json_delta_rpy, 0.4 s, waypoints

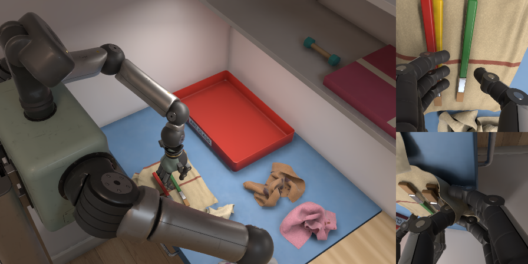R 331 5 32, 24 53 -81, -97 14 -20, 0, tips 0 -4 142, 23 -8 143, 0 9 150, -23 -7 143. L 438 86 48, 0 0 -100, 99 -14 0, 33, tips 0 26 145, 23 -25 146, 0 -25 147, -23 -25 147. Base. Camera -92 -763 1349, 41 55 -73, 81 -59 1

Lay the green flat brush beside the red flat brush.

{"right": {"position": {"x": 0.0, "y": 0.2, "z": 0.0}, "thumb": {"thumb_x": 0.0, "thumb_y": 10.1, "thumb_z": -5.1}, "index": {"index_x": 0.0, "index_y": -0.2, "index_z": 0.0}, "middle": {"middle_x": 0.0, "middle_y": -17.8, "middle_z": -7.7}, "ring": {"ring_x": 0.0, "ring_y": -0.3, "ring_z": -0.2}}, "left": {"position": {"x": -17.9, "y": 9.8, "z": 2.7}, "rotation": {"roll": 0.0, "pitch": 0.1, "yaw": 1.0}, "grip": 0.52, "thumb": {"thumb_x": 0.0, "thumb_y": 16.9, "thumb_z": 0.1}, "index": {"index_x": 0.0, "index_y": -16.0, "index_z": 0.1}, "middle": {"middle_x": 0.0, "middle_y": -16.0, "middle_z": 0.1}, "ring": {"ring_x": 0.0, "ring_y": -16.0, "ring_z": 0.1}}}
